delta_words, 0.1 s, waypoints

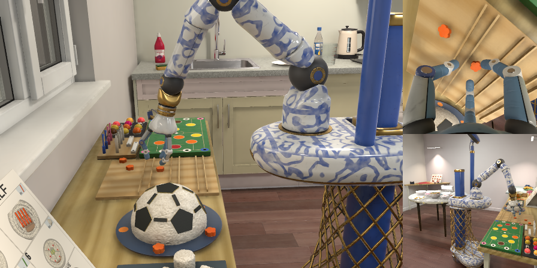R -155 476 1221, -23 97 -3, 97 23 11, 48, tips 0 -32 147, 28 16 147, -27 16 147. Base. Camera 536, -1 31 95, 100 2 0

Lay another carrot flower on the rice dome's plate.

R left 1 down 16 away 2 cw 1 tipleft 1 close 1t500501500i499499500m501499500 B500499500
